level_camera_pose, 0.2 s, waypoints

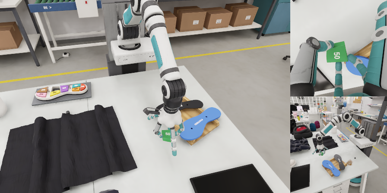R 110 651 499, 0 100 -1, 89 0 45, 47, tips 0 -31 147, 106 -35 135, 18 25 147, -19 26 146, -106 -34 135. Base. Camera 765, 1 66 75, 100 -2 0
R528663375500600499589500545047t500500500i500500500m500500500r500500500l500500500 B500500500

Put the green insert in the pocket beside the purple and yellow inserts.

R512663384499600500598501522032t500503499i499500501m499498499r501497499
